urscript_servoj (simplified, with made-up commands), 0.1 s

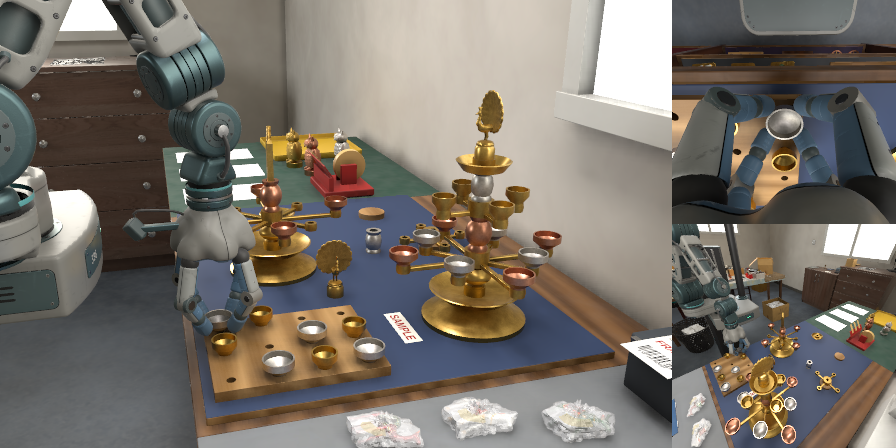R joints 81 -105 23 138 0 20 -21, 328 -57 48, 0 0 -100, 71 70 0, 36, tips 0 -27 158, 28 0 158, 0 28 159, -28 0 158. Torso joints 587. Base. Camera 270 -872 460, 25 91 -33, 96 -27 0
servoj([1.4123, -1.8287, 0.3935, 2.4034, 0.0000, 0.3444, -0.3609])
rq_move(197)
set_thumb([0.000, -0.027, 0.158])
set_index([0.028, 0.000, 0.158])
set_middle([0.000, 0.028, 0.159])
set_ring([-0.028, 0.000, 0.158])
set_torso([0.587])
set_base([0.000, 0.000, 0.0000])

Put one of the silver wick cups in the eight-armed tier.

servoj([1.4117, -1.8290, 0.3972, 2.4031, 0.0000, 0.3407, -0.3604])
rq_move(223)
set_thumb([0.000, -0.021, 0.155])
set_index([0.017, 0.000, 0.153])
set_middle([0.000, 0.015, 0.153])
set_ring([-0.016, 0.000, 0.152])
